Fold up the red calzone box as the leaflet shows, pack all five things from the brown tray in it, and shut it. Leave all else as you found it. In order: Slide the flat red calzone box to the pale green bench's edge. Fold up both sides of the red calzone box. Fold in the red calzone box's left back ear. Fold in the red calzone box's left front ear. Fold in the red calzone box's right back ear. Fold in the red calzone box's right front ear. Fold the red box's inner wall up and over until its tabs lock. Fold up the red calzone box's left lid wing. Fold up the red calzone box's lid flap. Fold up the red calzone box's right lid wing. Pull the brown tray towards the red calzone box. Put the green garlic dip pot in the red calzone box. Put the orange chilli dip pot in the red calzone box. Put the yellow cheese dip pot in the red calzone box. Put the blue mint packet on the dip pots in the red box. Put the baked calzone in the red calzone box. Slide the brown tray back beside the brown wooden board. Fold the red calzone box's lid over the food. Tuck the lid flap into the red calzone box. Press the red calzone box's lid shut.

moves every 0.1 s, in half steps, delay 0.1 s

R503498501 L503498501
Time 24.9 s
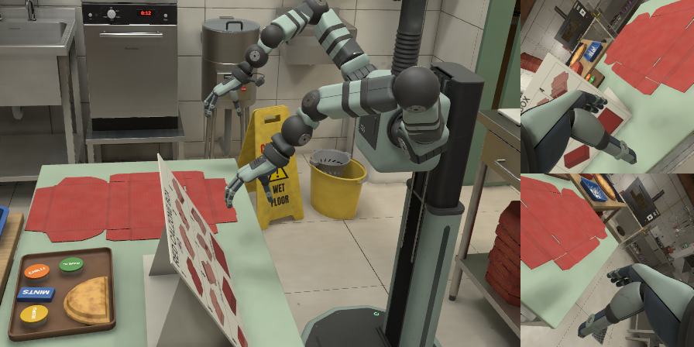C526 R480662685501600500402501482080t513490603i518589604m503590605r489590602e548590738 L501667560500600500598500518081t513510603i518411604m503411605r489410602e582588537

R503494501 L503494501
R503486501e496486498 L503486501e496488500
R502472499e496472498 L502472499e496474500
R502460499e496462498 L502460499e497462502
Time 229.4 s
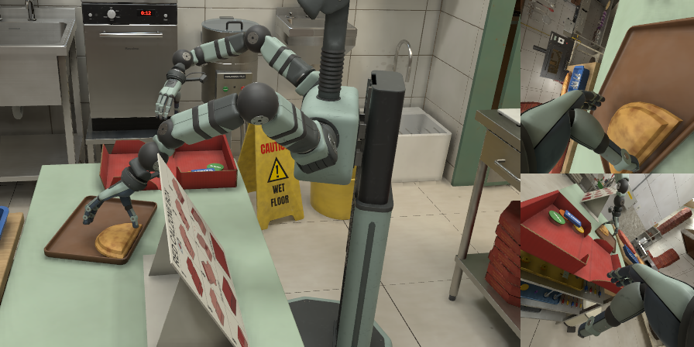C526 R434678720494598480472479406080t512489603i518589604m503589605r489590602e504617747 L419691565497596474599500488081t513517599i518404600m503403601r490402598e504607560

L504528500
L504530500e486520492
L503522501
L498512501
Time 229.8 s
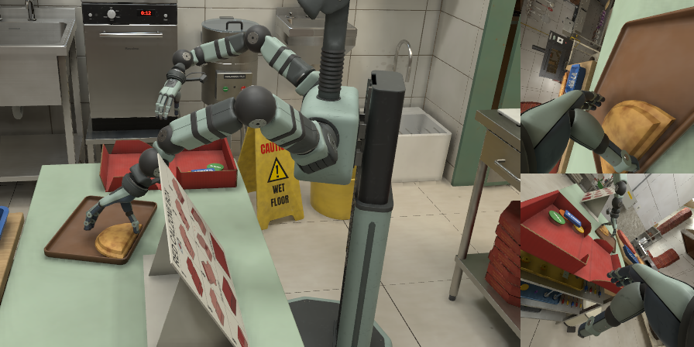C526 R434678720494598480472479406080t512489603i518589604m503589605r489590602e504617747 L419696565497596474599500488081t513518599i518404600m503403601r490402598e503610559

L497506502
L490506503
L485504502t502498501
L482504501
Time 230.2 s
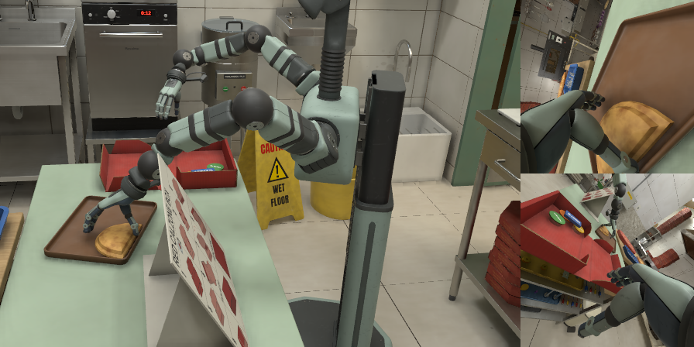C526 R434678720494598480472479406080t512489603i518589604m503589605r489590602e504617747 L418697565497596474599500488081t511520598i518404600m503403601r490402598e501610560

L483498503501500502500t501498501
L486498504
L489496502
L500496500
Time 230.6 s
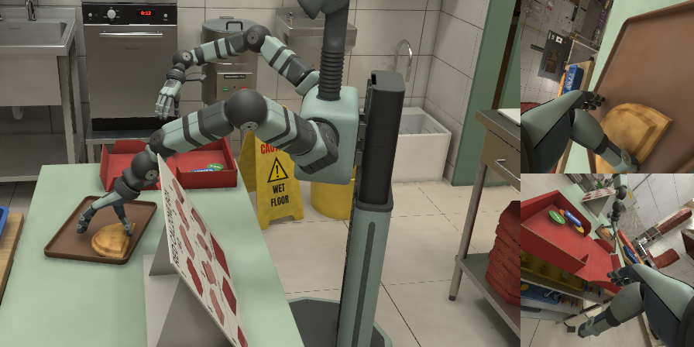C526 R434678720494598480472479406080t512489603i518589604m503589605r489590602e504617747 L414697566497597474599500488081t513518599i518404600m503403601r490402598e498611562

L509494499t500498501
L511494498
R503498501 Lt500499500
Lt500501500
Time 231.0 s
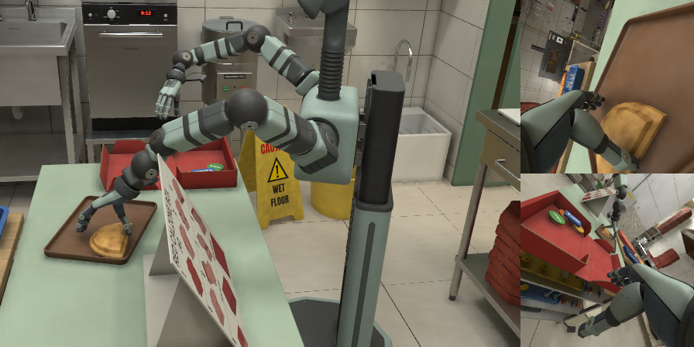C526 R434678720494598480472479406080t512489603i518589604m503589605r489590602e504617747 L414697566497597474599500488081t513517600i518404600m503403601r490402598e499611561

hold
L503498501
L509498495504492500500
L514496487509484499500
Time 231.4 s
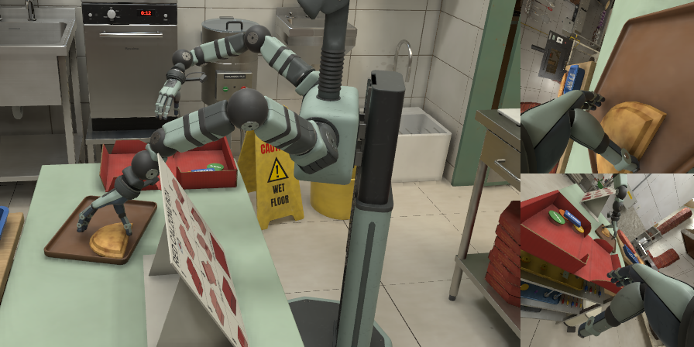C526 R434678720494598480472479406080t512489603i518589604m503589605r489590602e504617747 L415697565497597475599500489081t513518600i518404600m503403601r490402598e499611561

L514496485512480500500
L515498486512482500500t500498501i500501501m500502501r500502501
L511504491507488500500
L505508497t500496501i500503501r500503501
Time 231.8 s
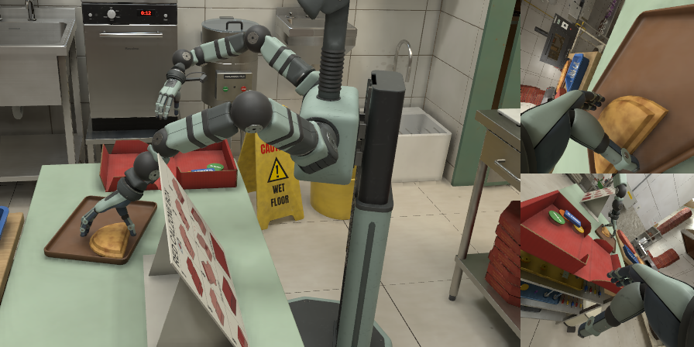C526 R434678720494598480472479406080t512489603i518589604m503589605r489590602e504617747 L417697563500598482600500502081t513517600i518404601m503404602r490403599e501611559

R503500501 L501510502t500496501i500503501r500503501
L501508502t500498501m500502501r500502501
hold
hold
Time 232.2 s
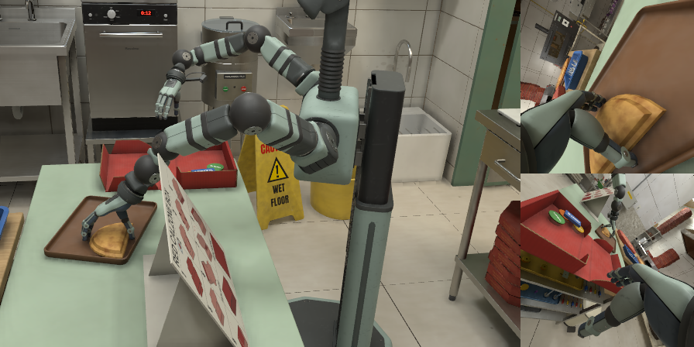C526 R434678720494598480472479406080t512489603i518589604m503589605r489590602e504617747 L417699563500598482600501503081t513514601i517407602m503406603r490406600e501612559

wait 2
L503500501t500497502i500502502m500503502r500503502
L503502501t500494503i500505503m500506502r500506502
L503500501i500509503m500509502r500510502
Lt500494502i500506502m500505501r500505501
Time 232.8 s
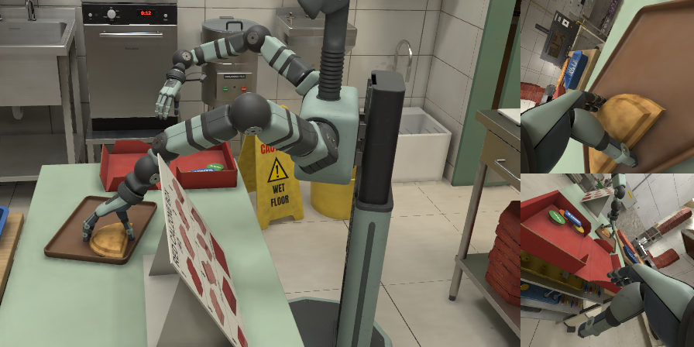C526 R434678720494598480472479406080t512489603i518589604m503589605r489590602e504617747 L417699563500598482600501503081t513513602i517408603m503408604r490409601e501612558

L502500499501500497500t500494501i500506501m500505500r500504500
Lt500491501i500507500m500507500r500505500
Lt500491501i500510501m500510501r500509500
L504502500t500491501i500513501m500511501r500510500
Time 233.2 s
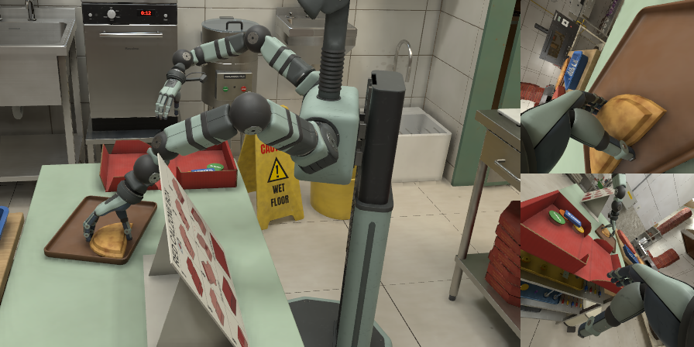C526 R434678720494598480472479406080t512489603i518589604m503589605r489590602e504617747 L417698563500598483600500503077t513505604i517415604m503416605r490417602e501612559

Lt500494500i501508501m500505500r500505500
Lt500494500i501507501m500504500r500505500
Li501507501m500504500
Lt500494500m500505500
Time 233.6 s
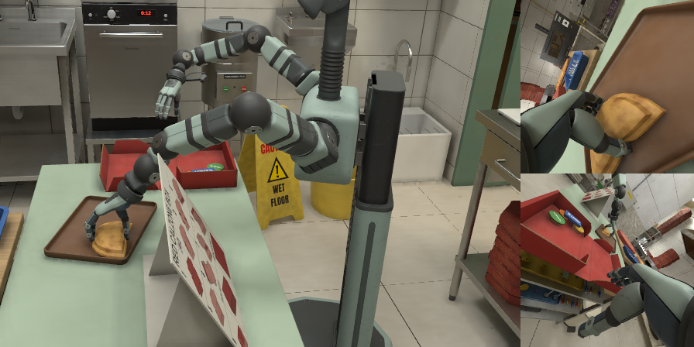C526 R434678720494598480472479406080t512489603i518589604m503589605r489590602e504617747 L417698563500598483600501503066t513500604i517420605m503423605r490425602e501612559

Lt500494500
hold
hold
hold
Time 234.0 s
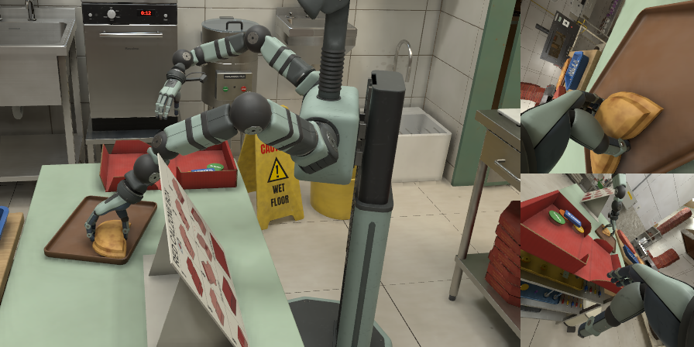C526 R434678720494598480472479406080t512489603i518589604m503589605r489590602e504617747 L417698563500598483600501503061t513497604i517422605m503426606r490426602e501612559

Li500501500m500500499r500502500
Lt500492500i500504500m500502499r500503500
Lt501487500i500507501m500503500
Lt501484500i500509501m500504500r500503500
Lt501486500i500509501m500505500r500503500
Lt500491500r500504500
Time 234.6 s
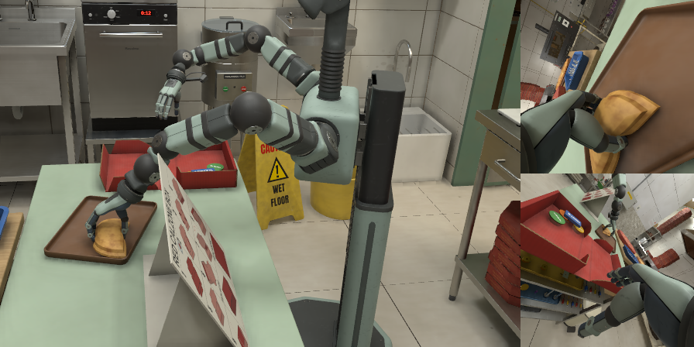C526 R434678720494598480472479406080t512489603i518589604m503589605r489590602e504617747 L417698563500599483600501503052t513490604i517423606m503428605r490428602e501612559

Lt500496500i501506500m500504500r500505500
Lt500499500r500505500
hold
Lt500500499r500504500
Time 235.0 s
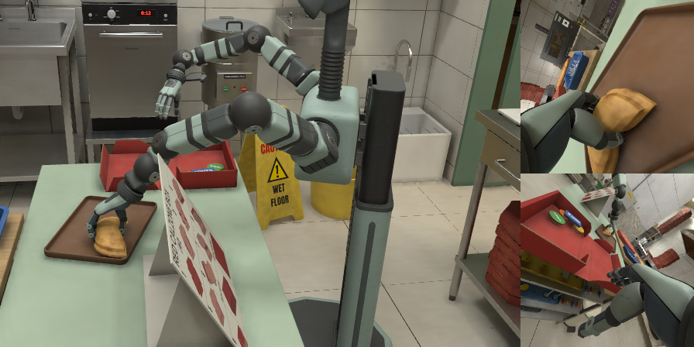C526 R434678720494598480472479406080t512489603i518589604m503589605r489590602e504617747 L417698563500599483600501503043t513485605i517427606m503432605r490432602e501612559

L506506499i500503500
L506502499t500501500
L506498499
L504494500
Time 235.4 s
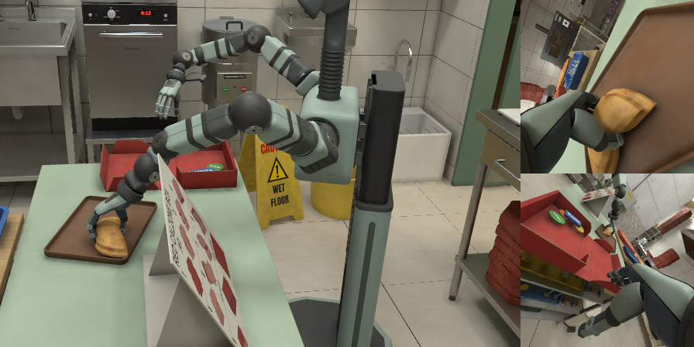C526 R434678720494598480472479406080t512489603i518589604m503589605r489590602e504617747 L417698563500599483600501503045t513487604i517427605m503432605r490434603e501612559

L503484501
L502472499t500499500i501501500
L503454501
L503438501
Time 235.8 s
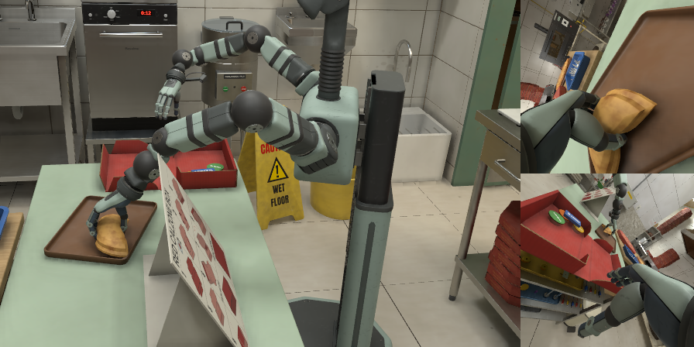C526 R434678720494598480472479406080t512489603i518589604m503589605r489590602e504617747 L417695563501599483600500503045t513488604i517429606m503433605r490435603e502611559

L503420501
L503410501
L503434501
L503470501
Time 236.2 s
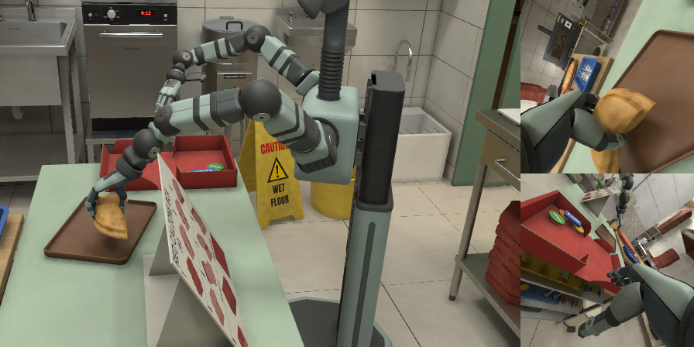C526 R434678720494598480472479406080t512489603i518589604m503589605r489590602e504617747 L417678563500599483600500502045t513488604i518429606m503433605r490435603e508603562

L502494499
hold
hold
hold
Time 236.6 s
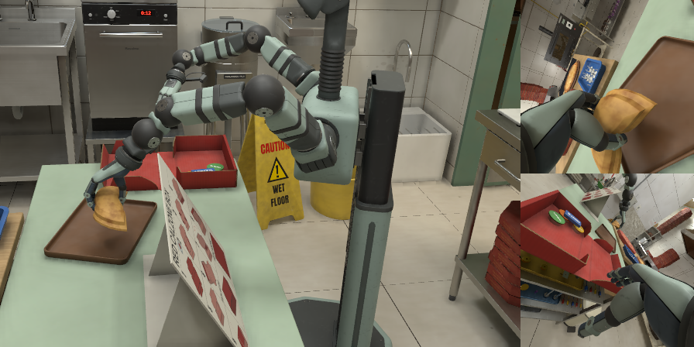C526 R434678720494598480472479406080t512489603i518589604m503589605r489590602e504617747 L417676562501599483600500502045t513488604i518429606m503433605r490435603e508603562

L518496543e500496507
L532496583498502501500
L538496601498504501500
L538494601500506500500
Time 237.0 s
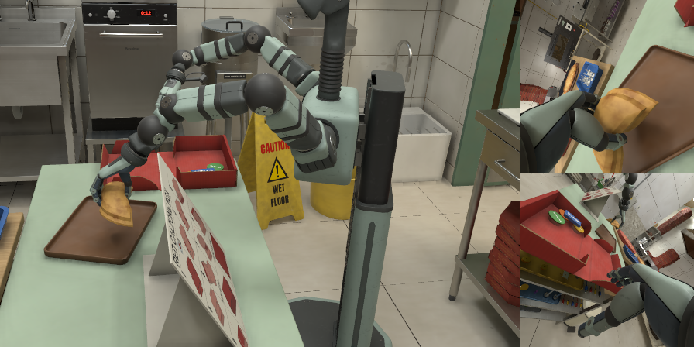C526 R434678720494598480472479406080t512489603i518589604m503589605r489590602e504617747 L421676574500598482600500501045t513488604i518429606m503433605r490435603e509600565

L537496599
L536496597500504500500
L536498597500504500500
L537496599500504500500
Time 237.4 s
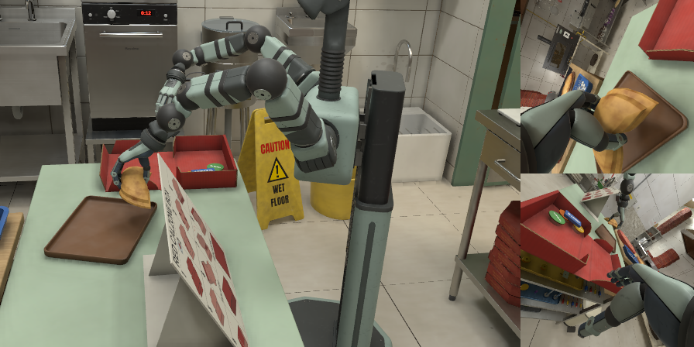C526 R434678720494598480472479406080t512489603i518589604m503589605r489590602e504617747 L428675595499598483600500498045t513488604i518429606m503433605r490435603e508594574

L537496599500504500500
L537496599499504498500e486484559
L536498597499506498500e488486563
L536496597e493486567
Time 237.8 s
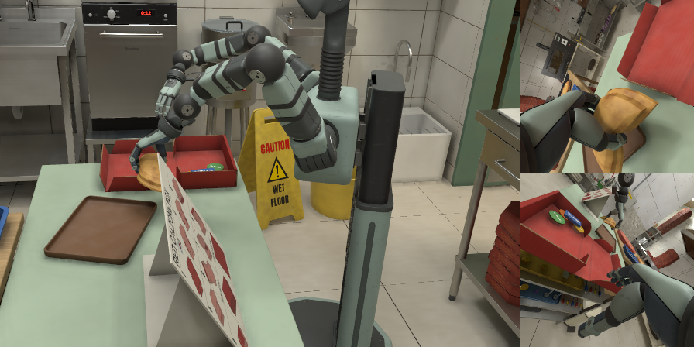C526 R434678720494598480472479406080t512489603i518589604m503589605r489590602e504617747 L436675617499598482600500495045t513488604i518429606m503433605r490435603e507590587

L536496597500504500500
L536496597500504500500
L536496597501506502500
L536496597
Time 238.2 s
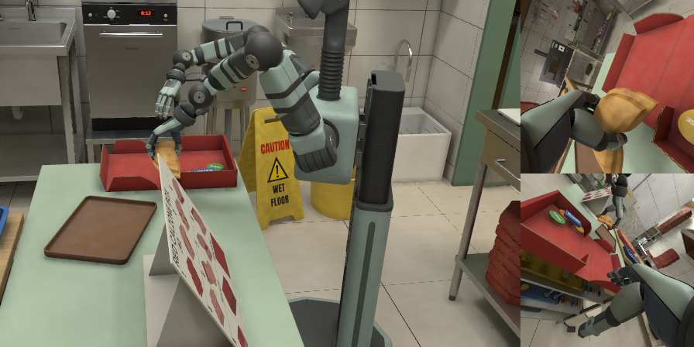C526 R434678720494598480472479406080t512489603i518589604m503589605r489590602e504617747 L442674635499598482600500492045t513488604i518429606m503433605r490435603e507588599

L536496597502504499500
L533496596500504500500
L535498595500504500500
L535502595500506500500
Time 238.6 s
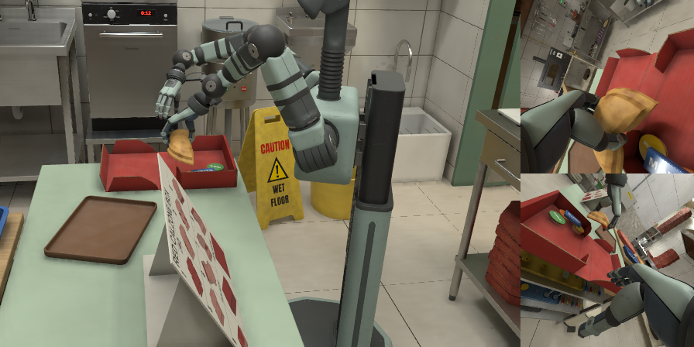C526 R434678720494598480472479406080t512489603i518589604m503589605r489590602e504617747 L449674656498598483599500489045t513488604i518429606m503433605r490435603e509587615

L531520584e496522568
L526544568502504499500e471536557
L514572540e456546547
L505590513e453548539
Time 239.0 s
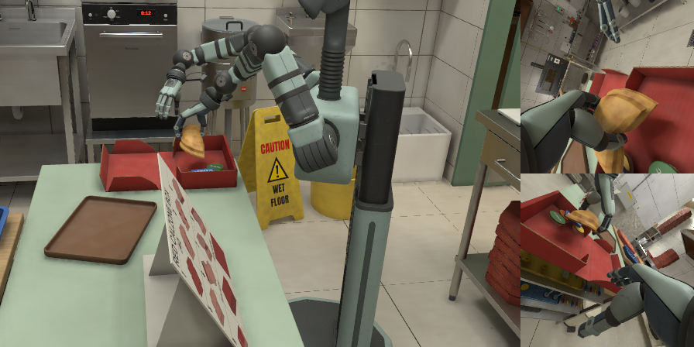C526 R434678720494598480472479406080t512489603i518589604m503589605r489590602e504617747 L456678675498598483599500486045t513488604i518429606m503433605r490435603e508592629

L502580499e455546526
L502558496e460542514
L502538496e471532510
L502524496499500503500e484520509
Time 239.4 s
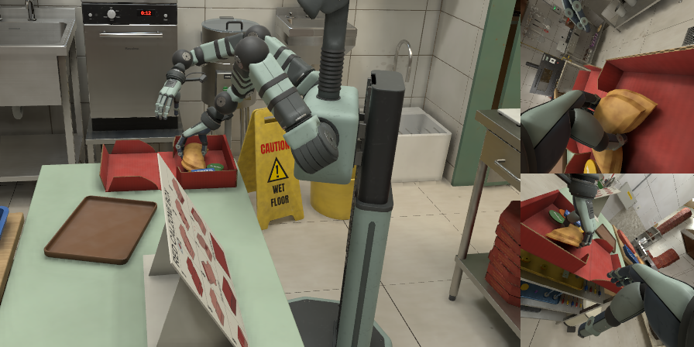C526 R434678720494598480472479406080t512489603i518589604m503589605r489590602e504617747 L456695677498599483599499485045t513488604i518429606m503433605r490435603e499601635

L502510496t499504501i500496501m500496501r500496500
Lt499513501i500491501m500487501r500486501
Lt500519500i500485500m500482500r500483500
Lt500518498m500485499r500484499
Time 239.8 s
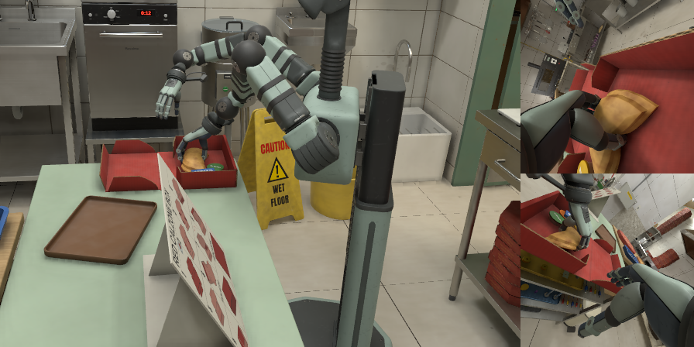C526 R434678720494598480472479406080t512489603i518589604m503589605r489590602e504617747 L457697677496598483599501486057t512495606i518426607m503425606r490427603e498603636

Lt501513497i500487497r500489499
Lt501509497i500493497r500494499
Li500494498
Lt501502499
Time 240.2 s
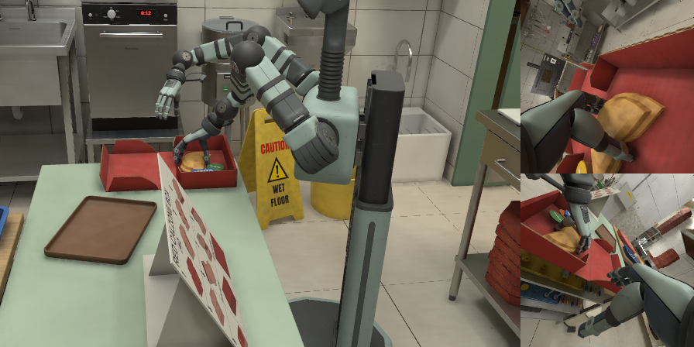C526 R434678720494598480472479406080t512489603i518589604m503589605r489590602e504617747 L456698677497598483599501486081t512510603i517413605m503414605r490413602e497603636

Lt500501500i500498499
Lt499495502i500504502m500502501
Li500506502m500502500
hold
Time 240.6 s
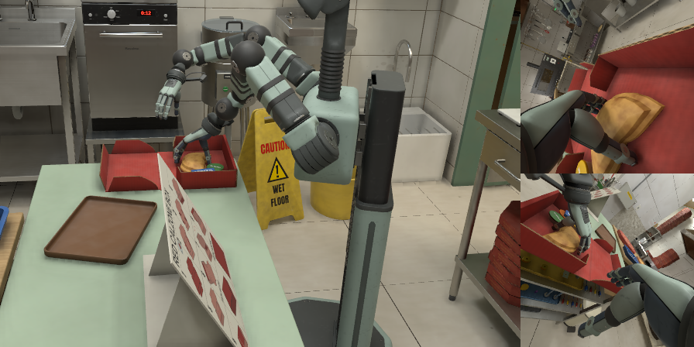C526 R434678720494598480472479406080t512489603i518589604m503589605r489590602e504617747 L456698677497598483599501486081t513512603i517411604m503413605r490413602e497603636

L502498499t500495501i500504501
L502482499t500488502i500506501m500502500
L502462499t500490502i500504501
L502430496t500503499i500495498m500498500
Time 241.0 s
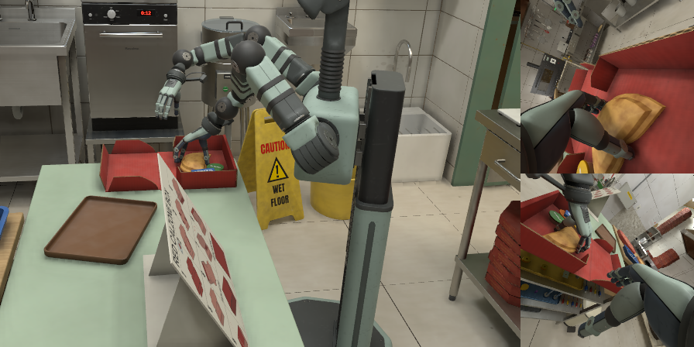C526 R434678720494598480472479406080t512489603i518589604m503589605r489590602e504617747 L456697677497598482599500485075t512504605i517419607m503415605r490413602e498603636

L501406495502498499500t500507499i501493498m500499500r500502500
L490414483505488501500t500507499
L478440467508476502500t500501500i500494499m500502500
L470472457511470503500t500498500i500498499r500502500
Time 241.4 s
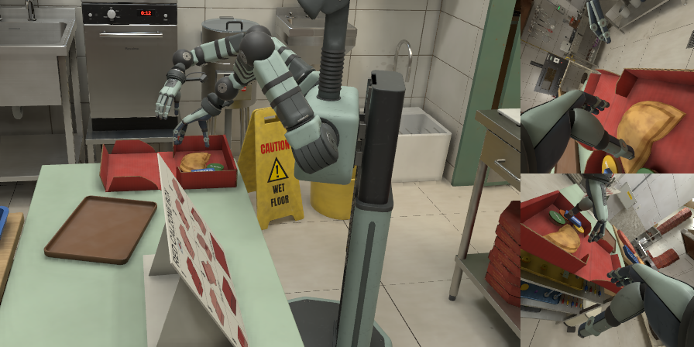C526 R434678720494598480472479406080t512489603i518589604m503589605r489590602e504617747 L455680676497599484599501489077t512507604i518419607m503415605r490414602e503595629

L467490455514466504500t500493502r500504500
L467500452514464504500t501500500i500498500r500501500
L469500451514464504500t500498500i500501500m500504500r500504500
L468500454514466504500t500499499i500504500
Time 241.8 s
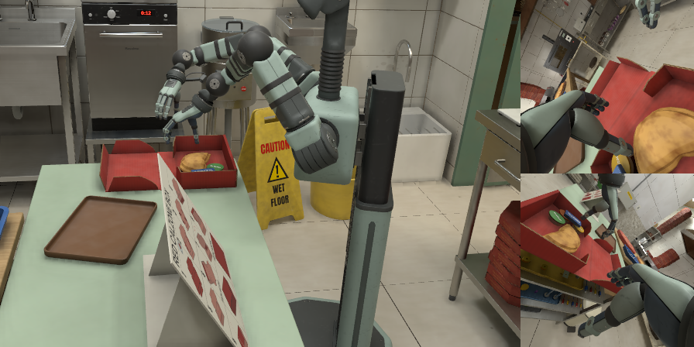C526 R434678720494598480472479406080t512489603i518589604m503589605r489590602e504617747 L447677666498600494598503517074t513503605i518416606m503417605r490417602e501594622

L468502454514466504500t500498499m500505500r500505500
L467502452514466504500t500497499
L468500454514466504500t500496500i500503500m500504500r500504500
L470500453512466505500t500496500i500503500
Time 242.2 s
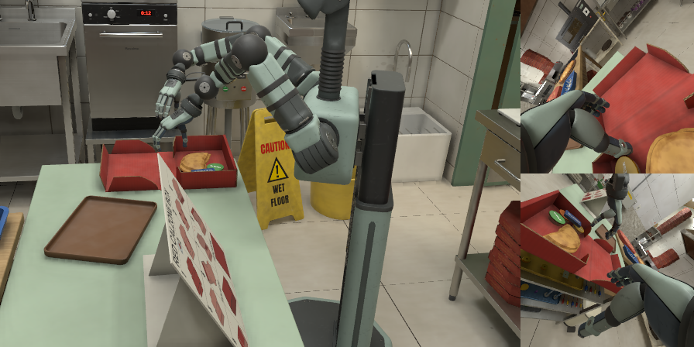C526 R434678720494598480472479406080t512489603i518589604m503589605r489590602e504617747 L441678657497600502592502539067t513501604i517421606m503422605r490421602e498595619

L470500453512466505500t500496500i500503500m500504500r500504500
L468500454514464504500t500496500i500503500
L469502455514464504500t500496500i500503500m500504500r500503500
L470502453514466504500i500503500r500503500
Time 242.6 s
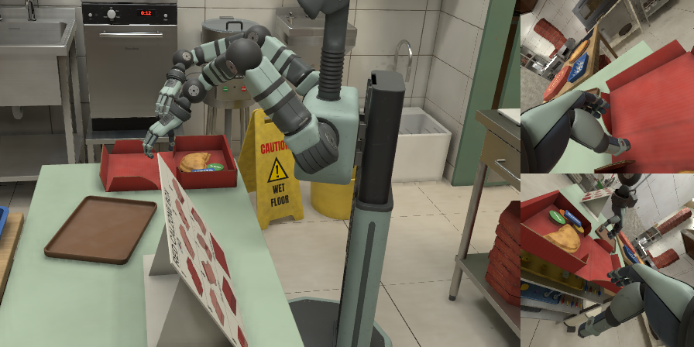C526 R434678720494598480472479406080t512489603i518589604m503589605r489590602e504617747 L434678648493599510579499561059t513496604i517424606m503425605r490425602e495597615

L470500453514466504500t500496500i500503500m500504500r500504500e488508491
L468500454514466504500i500503500
L469500455512466505500t500496500i500503500m500504500r500503500
L468502454512466505500t500497500i500503500r500503500
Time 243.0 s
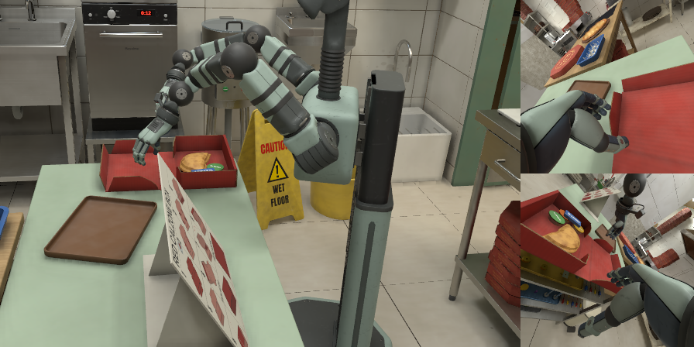C526 R434678720494598480472479406080t512489603i518589604m503589605r489590602e504617747 L426678637486597518558493581051t513492604i517428606m504430605r490429602e491600611

L468502454514466504500t500496500i500504500m500504500r500504500
L471502454514464504500
L472500456514466504500t500496500i500504500m500503500r500503500
L476500463511472503500i500502500m500501500
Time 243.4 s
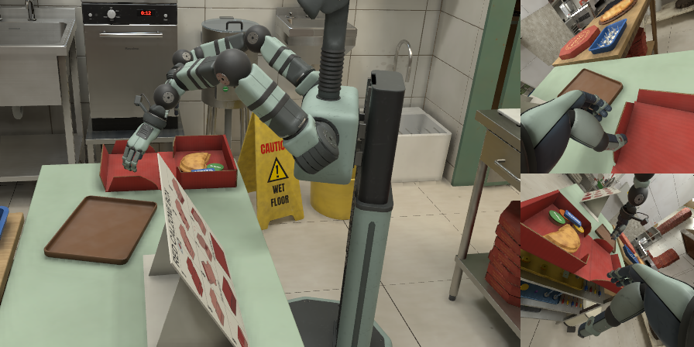C526 R434678720494598480472479406080t512489603i518589604m503589605r489590602e504617747 L419679629479595522538487591044t513489604i517432606m504433605r490433602e488602608

L480500470508478502500t501488498i500507499m500504499r500505500
L488500479505484501500t500499500i500503500m500503500r500502500e494508506
L493498483504488502500t500497500i500505500m500506500r500505500
L498498492t499498501i500506500m500507500r500507500
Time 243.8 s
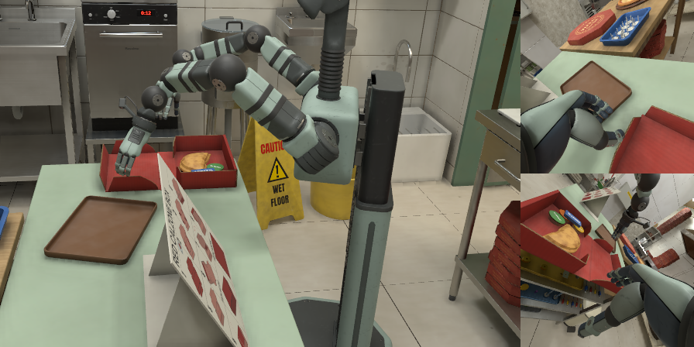C526 R434678720494598480472479406080t512489603i518589604m503589605r489590602e504617747 L414679623474593524522481596032t513481604i517437605m504437605r490437602e486605607

L500500496t500493500m500507500r500510500
Lt500496500i500506500r500505500
Lt500496500i500505500m500505500r500504500
Lt500497500i500505500
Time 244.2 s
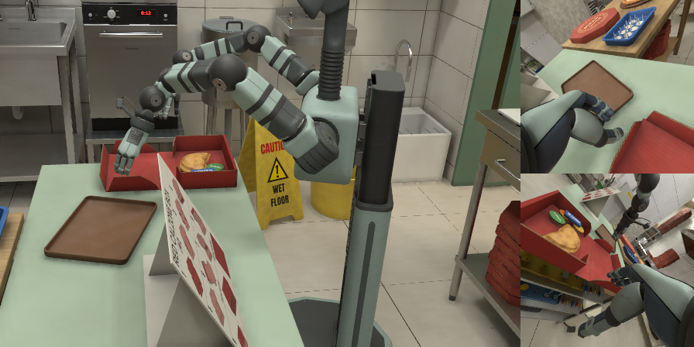C526 R434678720494598480472479406080t512489603i518589604m503589605r489590602e504617747 L413679621473593524520481596022t513478604i517443605m504444605r490445602e486605607

Lt500496500
Lt501488497i500507498m500503499
R502498496 Lt499500500i501500500m499500500
Lt499501500
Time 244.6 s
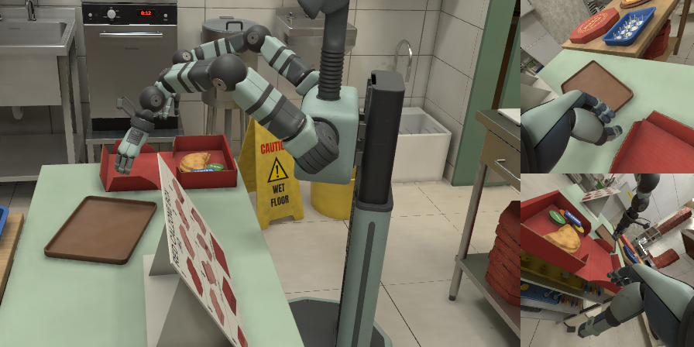C526 R434678720494598480472479406080t512489603i518589604m503589605r489590602e504617747 L413679622473593524520481596013t513473604i517448605m504448605r490447602e486605607

Li500497501m500499501
hold
hold
L503532494
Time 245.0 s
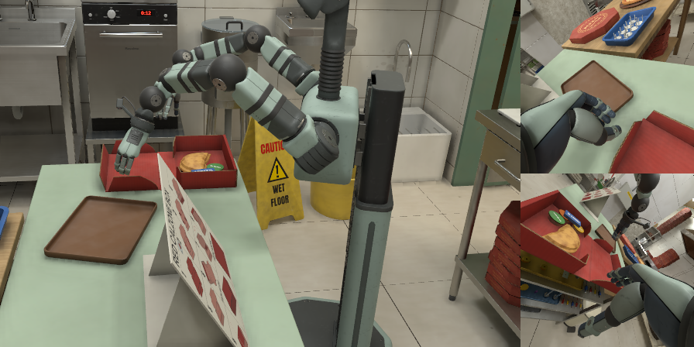C526 R434678720494598480472479406080t512489603i518589604m503589605r489590602e504617747 L413679622473593524520481596014t512474604i517447605m503447606r490447602e486605607

L504564491
L504578491
L502572492
L502548492
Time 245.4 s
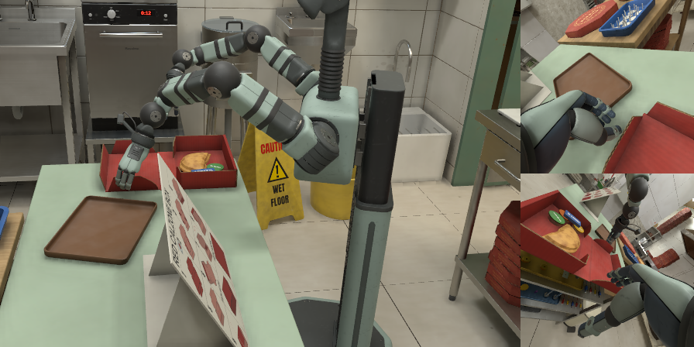C526 R434678720494598480472479406080t512489603i518589604m503589605r489590602e504617747 L414694620473593524520481596014t512474604i517447605m503447606r490447602e481611605

L501520490
L496504486500498500500
L491500480502496499500
L483498471503494501500
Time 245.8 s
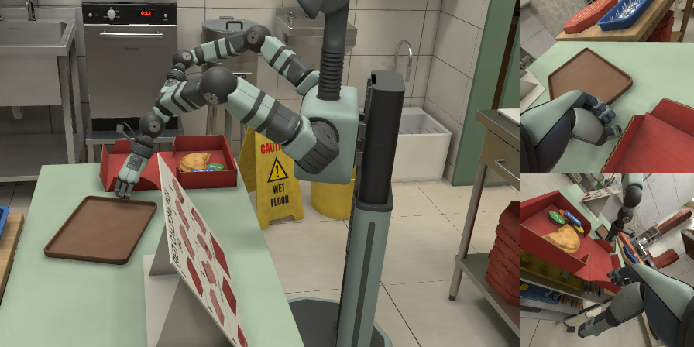C526 R434678720494598480472479406080t512489603i518589604m503589605r489590602e504617747 L413697618473593524519481596014t512474604i517447605m503448605r490447602e480612605

L477498460501492502500
L470498453501490502500m500499500
L467500448501488502500
L467500443501486502500
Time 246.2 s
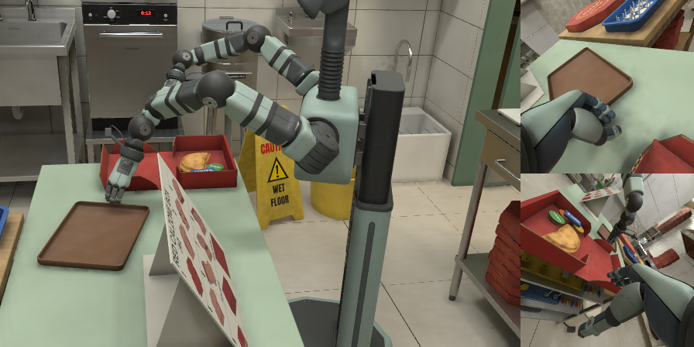C526 R434678720494598480472479406080t512489603i518589604m503589605r489590602e504617747 L407697610470593523513480597014t512474604i517447605m503448605r490447602e479615603

L468500442500488500500
L470498441500488500500
L472498440501488502500
L474500439501486502500
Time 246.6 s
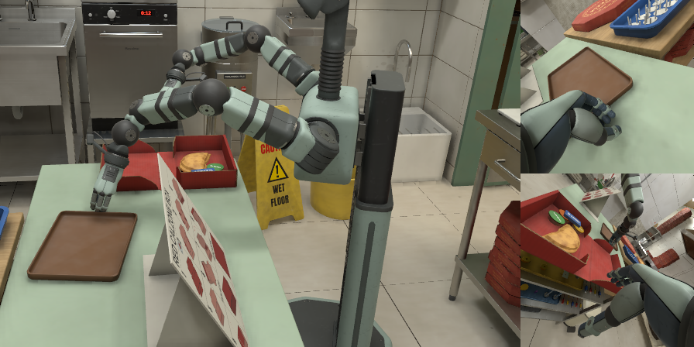C526 R434678720494598480472479406080t512489603i518589604m503589605r489590602e504617747 L399697596468593520502480598014t512474604i517447605m503448605r490447602e476621601

L476500440501488502500m500498500
L480498447501490502500
L484498454498492501500
L489500465498494501500
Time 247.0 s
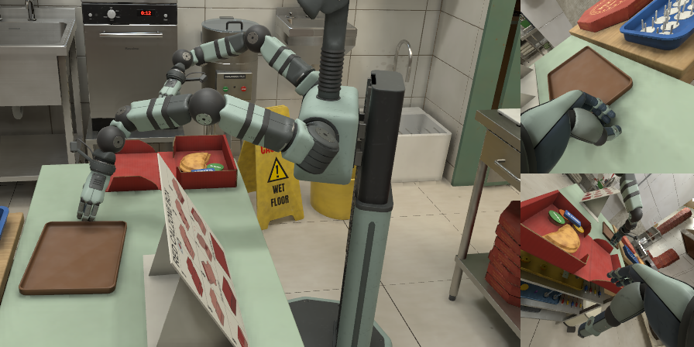C526 R434678720494598480472479406080t512489603i518589604m503589605r489590602e504617747 L394697585466592518495480598014t512474604i517447605m503447605r490447602e474625600

L495500475500496500500
L501498486
hold
hold
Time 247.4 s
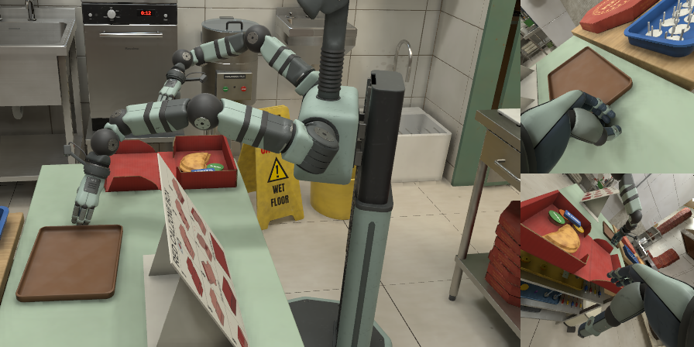C526 R434678720494598480472479406080t512489603i518589604m503589605r489590602e504617747 L393697581466593516493480598014t512474604i517447605m504447605r490447602e473628601

Lm499499501
L503500498
L501500490500498500500
L500500479498496501500
L494500466498496501500
L493500456500496500500
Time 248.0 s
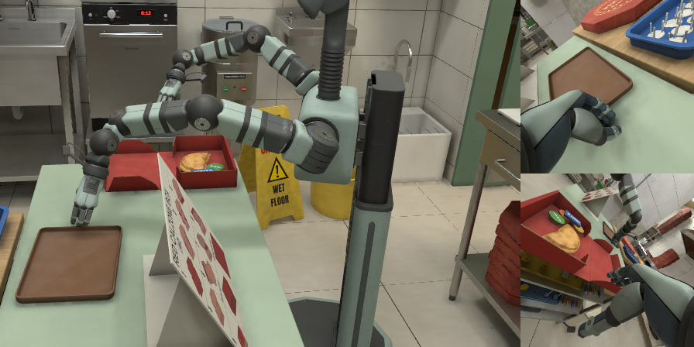C526 R434678720494598480472479406080t512489603i518589604m503589605r489590602e504617747 L393697579466593515492481598014t512474604i517447605m503447606r490447602e473629601

L491502445500494500500m501500500
L491502438498492501500
L494500434498490501500
L498500434498492501500
